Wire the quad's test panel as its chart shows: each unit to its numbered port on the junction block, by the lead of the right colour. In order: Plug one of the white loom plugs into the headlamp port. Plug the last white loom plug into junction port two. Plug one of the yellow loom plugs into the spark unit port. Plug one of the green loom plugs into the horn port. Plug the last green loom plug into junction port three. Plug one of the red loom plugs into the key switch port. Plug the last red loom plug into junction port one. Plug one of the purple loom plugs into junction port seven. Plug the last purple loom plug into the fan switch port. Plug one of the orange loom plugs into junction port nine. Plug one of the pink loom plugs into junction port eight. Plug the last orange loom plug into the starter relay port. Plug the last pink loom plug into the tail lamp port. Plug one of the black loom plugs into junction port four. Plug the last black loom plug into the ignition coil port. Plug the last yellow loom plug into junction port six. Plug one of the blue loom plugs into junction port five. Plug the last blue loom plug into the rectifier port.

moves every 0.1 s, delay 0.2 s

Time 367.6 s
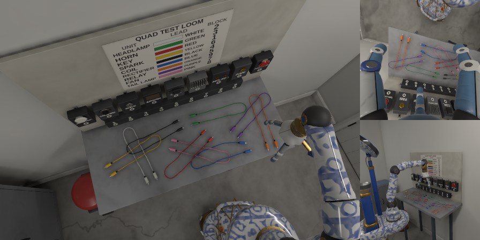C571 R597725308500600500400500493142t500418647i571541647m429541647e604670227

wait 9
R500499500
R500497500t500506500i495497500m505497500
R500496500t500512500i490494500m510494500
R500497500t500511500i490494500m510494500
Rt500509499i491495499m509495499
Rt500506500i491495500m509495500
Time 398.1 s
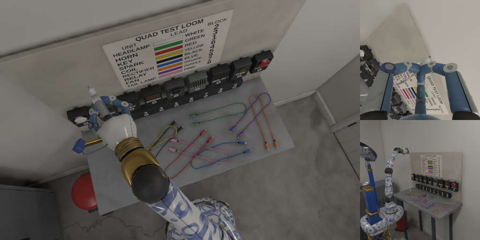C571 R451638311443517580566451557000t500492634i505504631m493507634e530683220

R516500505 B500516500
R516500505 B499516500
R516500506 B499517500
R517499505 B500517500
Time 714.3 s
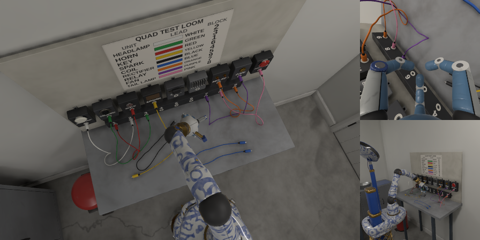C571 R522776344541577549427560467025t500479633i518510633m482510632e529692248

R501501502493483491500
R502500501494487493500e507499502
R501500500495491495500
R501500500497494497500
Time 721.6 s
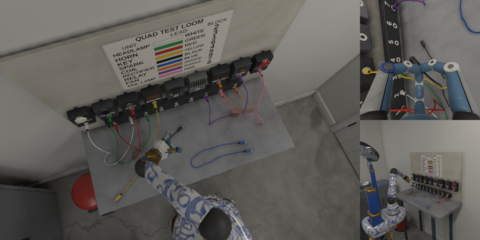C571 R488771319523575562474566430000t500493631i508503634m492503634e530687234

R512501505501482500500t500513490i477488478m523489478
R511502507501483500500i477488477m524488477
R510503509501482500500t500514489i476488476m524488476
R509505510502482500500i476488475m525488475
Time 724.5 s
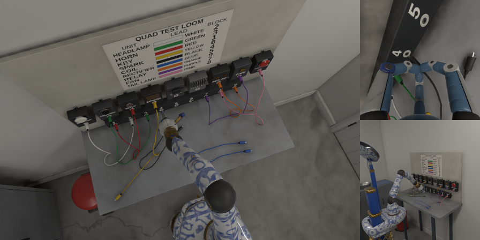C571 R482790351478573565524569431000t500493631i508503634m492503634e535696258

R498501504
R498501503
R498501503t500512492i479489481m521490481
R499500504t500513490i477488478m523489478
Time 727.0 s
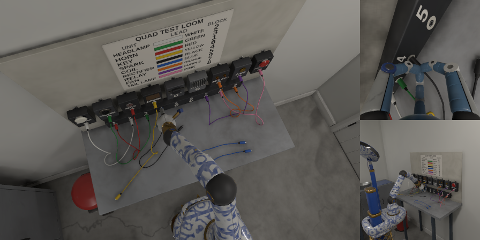C571 R480790355478574564524567430000t500495631i508504635m492504635e535698262

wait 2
Rt500513489i477487476m524487476
R499499500t500502496i489494487m511494487
R499499499t500489502i504503496m496503496
R500499498t500485503i510507498m490507498
R501498495t500485504i511509500m489509500
R502495494t500490502i508505502
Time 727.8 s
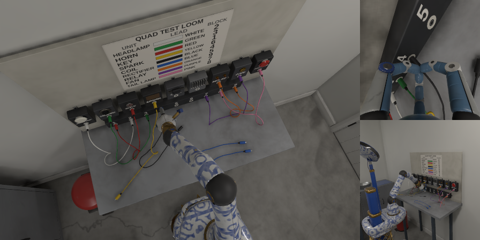C571 R480790354478574564524567430010t500486632i511506631m489506631e535698261

R503491492t500498500i503502501m497502501
R504488489t500501499
R504485489
R503486491
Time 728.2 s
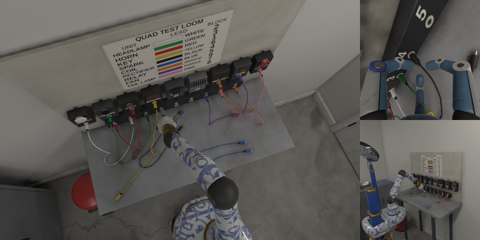C571 R481787351478574564524568430027t500478633i518511633m481511633e537695257

R502490494
R501495497
hold
hold
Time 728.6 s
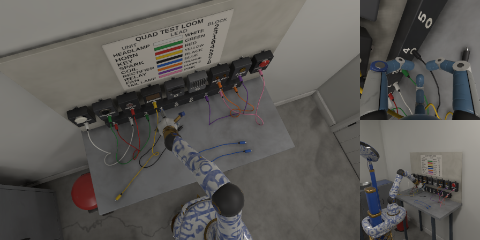C571 R482782348478574564524568430027t500479633i518511633m481511633e539693254

hold
R504498489
R508497477
R512495465
R514493459
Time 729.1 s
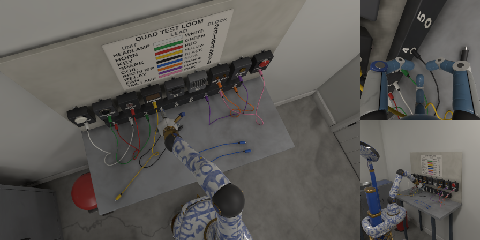C571 R483782345478574564524567430027t500479633i518511633m481511633e540691249

R515488457
R513483459
R510478469
R506476481
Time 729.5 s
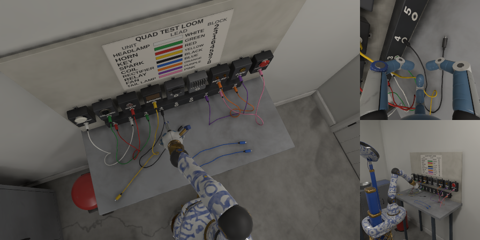C571 R489777327478573564524568431027t500479633i518511633m481511633e544684230

R502483491
R500492497
R500497500
R500499500
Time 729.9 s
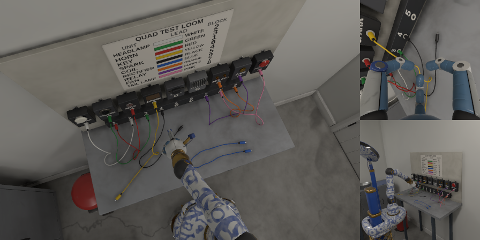C571 R492769320478574564524568430027t500479633i518511633m481511633e545683220

hold
hold
B500501500
B500506500
B500516500
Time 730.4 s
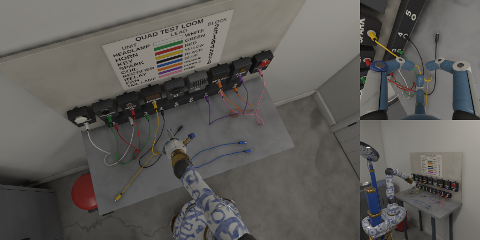C571 R492769320478574564524567430027t500479633i518511633m481511633e545683220

B500527500
B499535500
B499539500
B499540500
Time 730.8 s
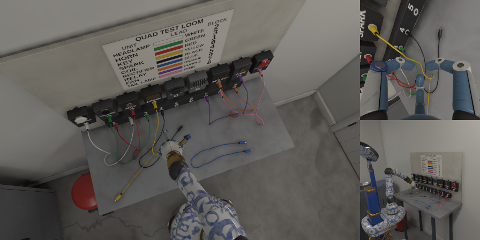C571 R483769317478574564524567430027t500479633i518511633m481511633e535683217

B500538500
B500532499
B500523499
B499512500
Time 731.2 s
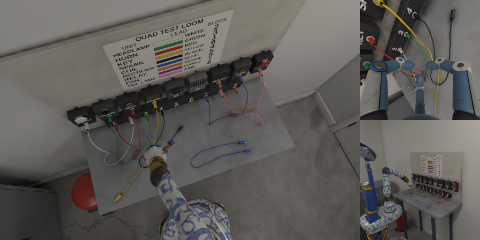C571 R467768312478574564524567430027t500479633i518511633m481511633e520683212

hold
hold
hold
hold
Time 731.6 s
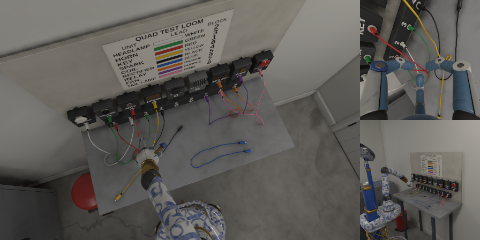C571 R464768310478574564524567430027t500479633i518511633m481511633e517683211

hold
hold
hold
hold
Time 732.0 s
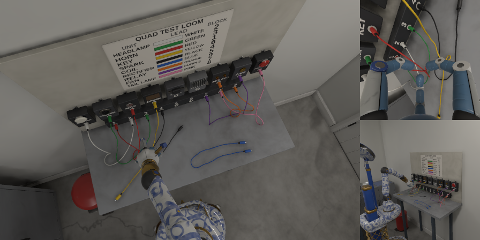C571 R463769310478574564524567430027t500479633i518511633m481511633e517683211

R500500500500501501500
R501500500499503502500
R501501500498505504500
R502502501497508505500
R503502501496511507500
R503502501496513509500
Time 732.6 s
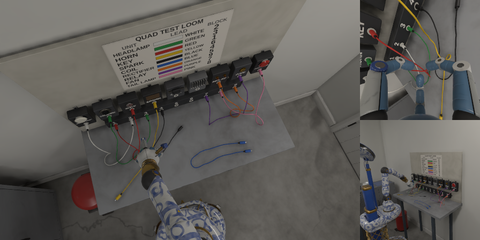C571 R464769310479574564517567428027t500479633i518511633m481511633e517683211

R503503501495515511500
R504504501494518512500
R505505501494521513500
R505505501493523515500
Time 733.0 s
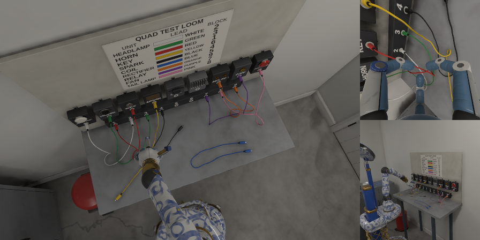C571 R465770311481576562491562422027t500479633i518511633m481511633e517683213

R505505501493525516500
R506505501493528516500
R506506501493530517500
R506507501493532518500e495501505
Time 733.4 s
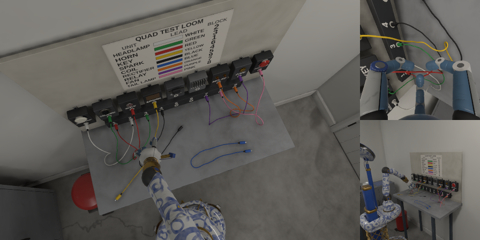C571 R468773311486579560450547427027t500479633i518511633m481511633e516683215

R507507501494534519500
R507507501494538520500
R509507501495539520500
R508506501496539519500
